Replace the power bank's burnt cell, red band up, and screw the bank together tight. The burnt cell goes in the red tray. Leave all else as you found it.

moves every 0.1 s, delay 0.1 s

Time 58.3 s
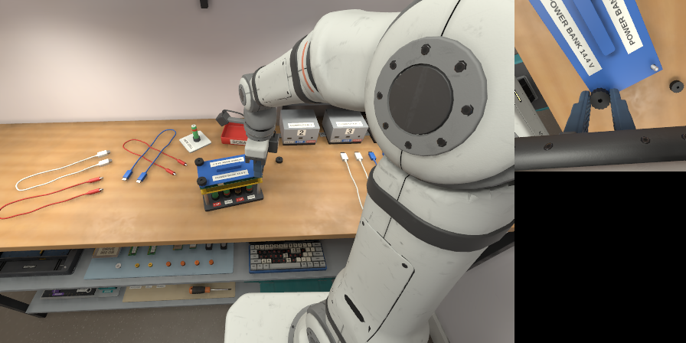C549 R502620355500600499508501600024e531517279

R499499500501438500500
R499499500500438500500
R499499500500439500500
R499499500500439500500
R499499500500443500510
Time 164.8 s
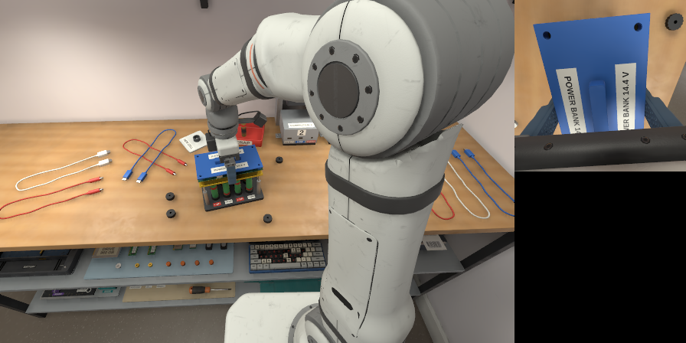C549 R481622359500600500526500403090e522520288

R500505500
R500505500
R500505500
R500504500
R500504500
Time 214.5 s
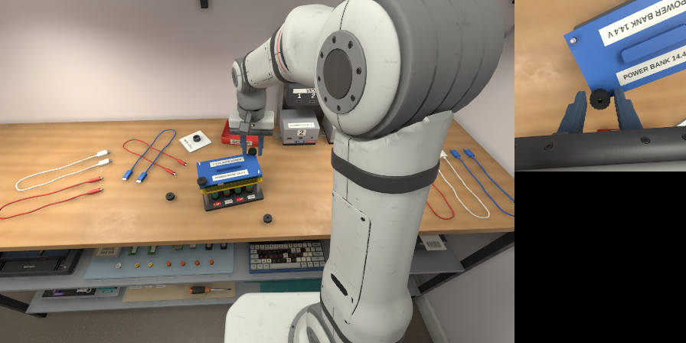C549 R497620373500600500400500499034e526521294

R500500500501496500500
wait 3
R500499500500500500496
hold
hold
R500499500500525500500
R500499500500550500500
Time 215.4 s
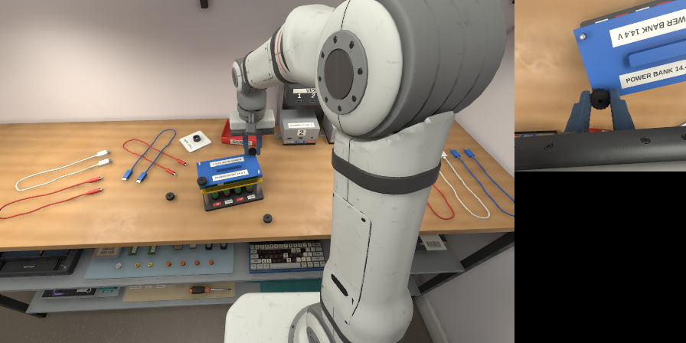C549 R497620372500600500400500495023e526521294

R500499500500560500500
R500500500500561501500
R500499500500562501500
R500499500500562501500
R500499500500561501500
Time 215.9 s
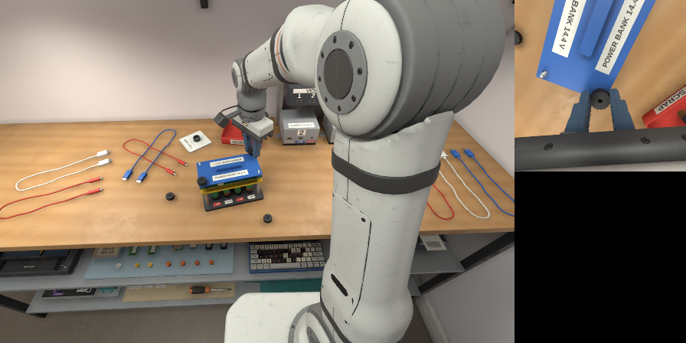C549 R497620372500600500440500580023e526521294

R500500501500561501500
R500500501500562501500
R500500501500562501500
R500500501500561501500
R500500501500561501500
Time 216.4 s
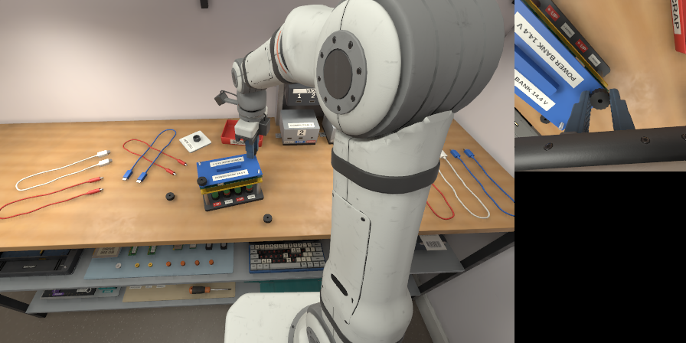C549 R497620372500600500546500589023e526521294

R500500501500562500500
R500500501500562500500
R500500501500561501500
R500500501500561501500
R500500501500562501500
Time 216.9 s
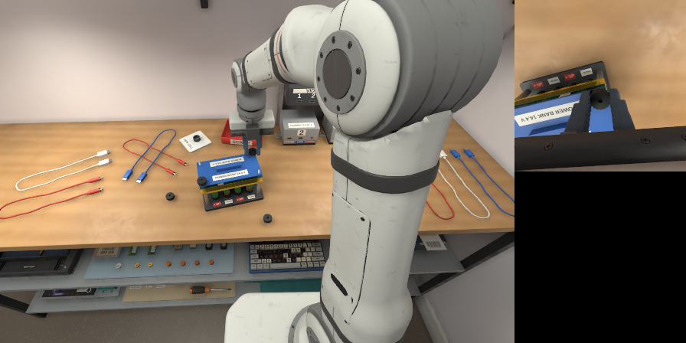C549 R497620372500600500600500497023e526521294

R500500501501562500500
R500500501501561500500
R500500501500561501500
R500500501500561501500
R500500501501562500500
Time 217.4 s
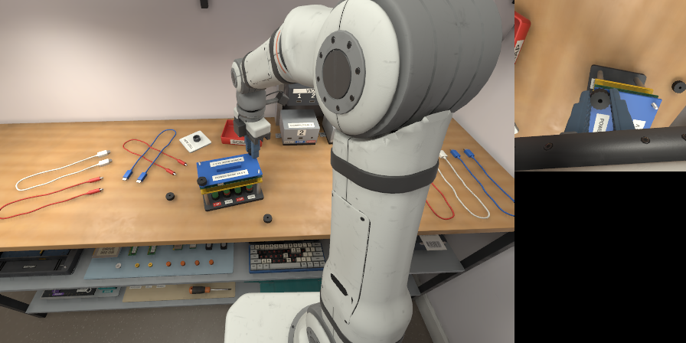C549 R497620372500600500541499409023e526521294

R501500501501562500500
R501500501501557500510
R500500501501535500500
R500500500500507500500
R500499499500476500500
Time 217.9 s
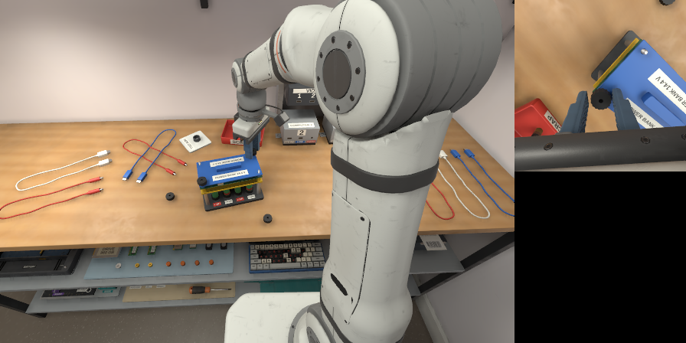C549 R497620373500600500448500415033e525521294

R500499500500452500500
R500500500500441500500
R500500500500439500500
R500500500500439500500
R500500500500440500500
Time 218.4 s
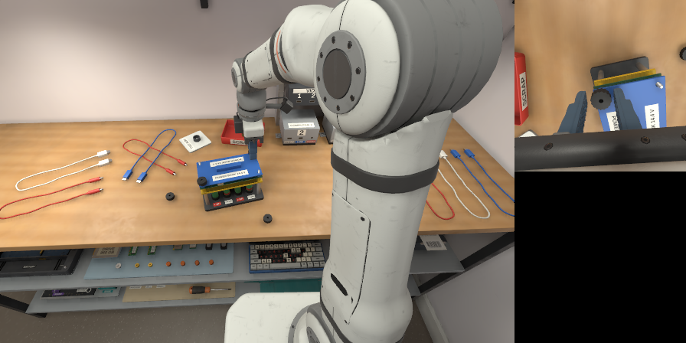C549 R497620373500600500524500403033e526521294

R500500500500440499500
R500500500500439499500
R500499499500439500500
R500500500500439500500
R500500500500439500500
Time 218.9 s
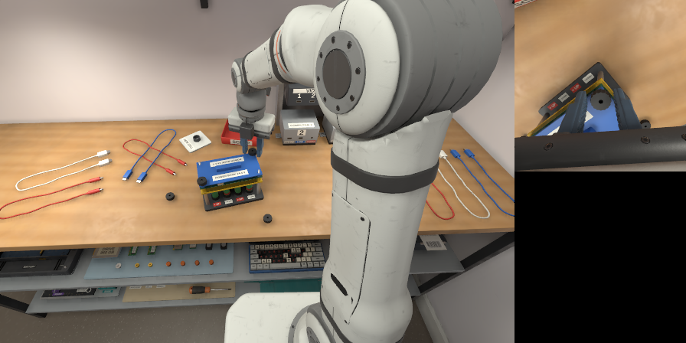C549 R497620373500600500599500488033e526521294

R500500500500439499500
R500500500500439499500
R500500500500439500500
R500500500500440500500
R501499500500440500500
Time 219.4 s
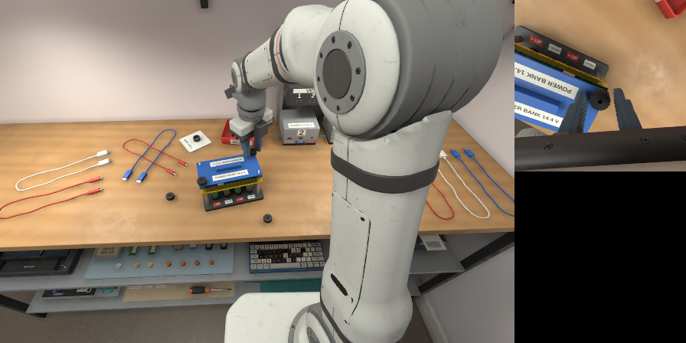C549 R497620373500600500563500577033e526521294

R500499500500439499500
R500500500500439499500
R500500500500439500500
R500500500500439500500
R500500500500439500500
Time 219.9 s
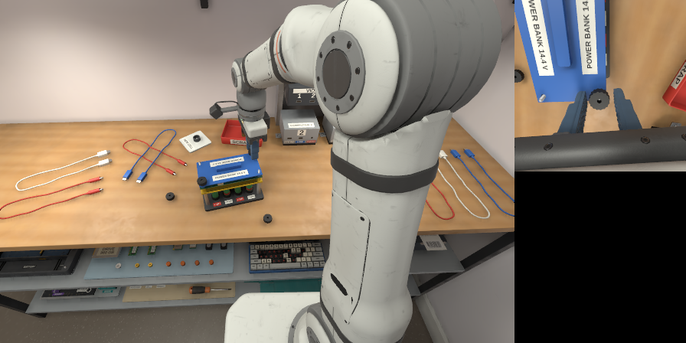C549 R497620373500600500459500591033e526521294

R500500499500439500500
R500499500500440500500
R500499500501443500486
R500500500501462500500
R500500499500484500500
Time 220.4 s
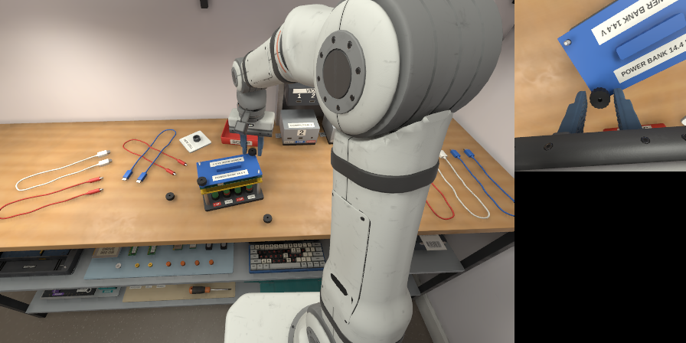C549 R497620373500600500400500506033e526521294

R500500500500496500500
hold
hold
R500500500500500500494
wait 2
R500500500500525500500
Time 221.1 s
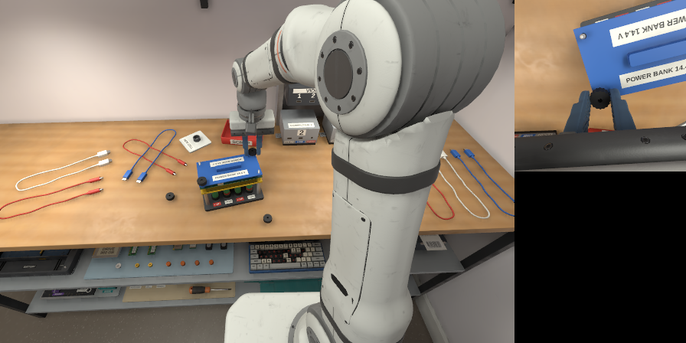C549 R497620373500600500400500491024e526521294

R500500500500550500500
R500500500500561500500
R500500500500561501500
R500500500500561501500
R500500500500561501500
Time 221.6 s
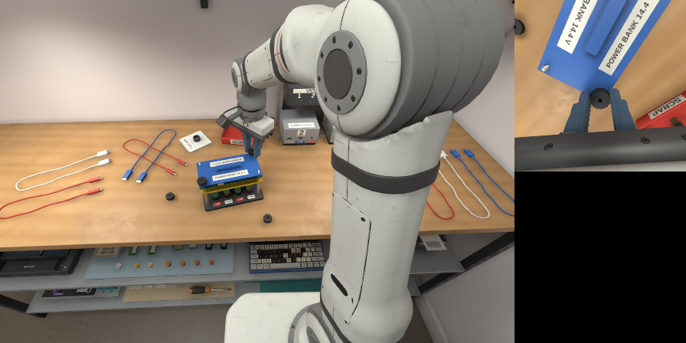C549 R497620373500600500432500573024e526521294

R499500500500562501500
R499500500500562501500
R499500501500561501500
R499500501500561501500
R499500501500562501500
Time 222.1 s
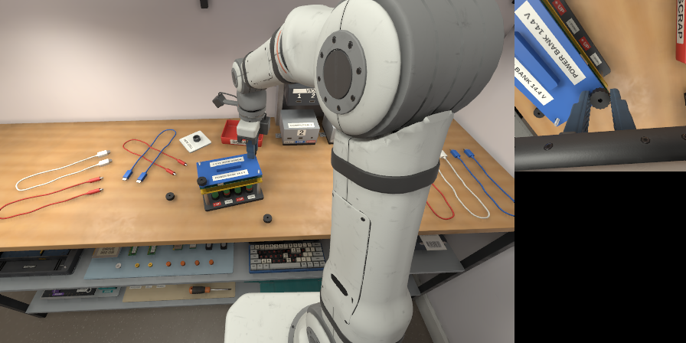C549 R497620372500600500546500589024e526521294

R499500501500562501500
R499500501500561501500
R500500501500561501500
R500500501500562501500
R500500501501562501500
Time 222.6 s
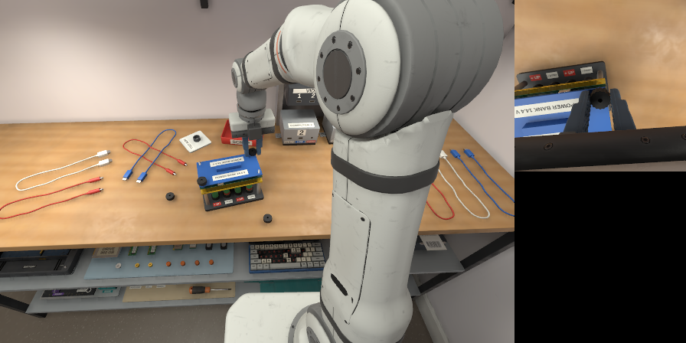C549 R497620372500600500600500497024e526521294

R500500502501561500500
R500500501500561500500
R500500501500562501500
R501500501500562501500
R501500501501561500500
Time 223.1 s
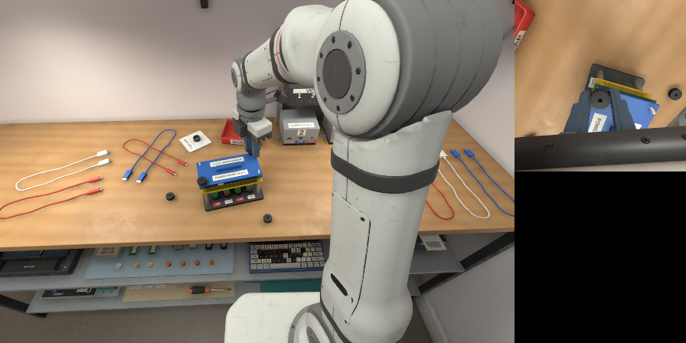C549 R497620372500600499541500409024e526521294

R501500501501561500500
R501500501500562500500
R501500501500557500510
R501500501500535500509
R501500500500508500500
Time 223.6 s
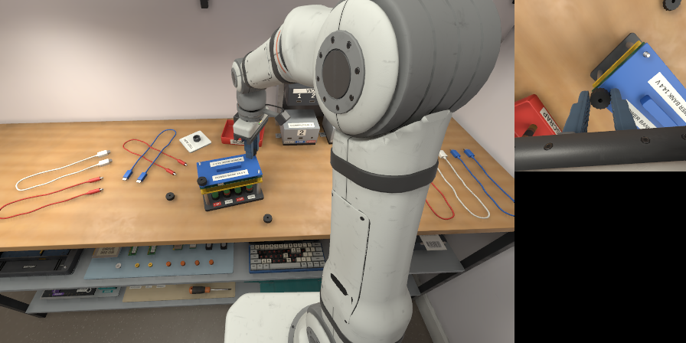C549 R497620373500600500450500413030e526521294

R500500499500476500500
R500500500501452500500
R500500500500441500500
R500499500500439500500
R500500500500439500500
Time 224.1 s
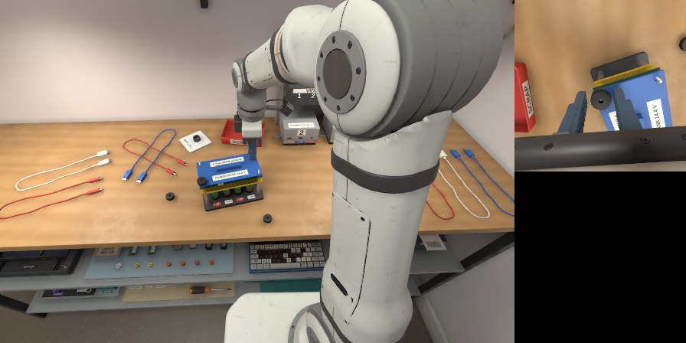C549 R497620373500600500512500401033e526521294

R500500500500439500500
R500500500500439499500
R500500500500439499500
R500500500500440500500
R500500500500440500500
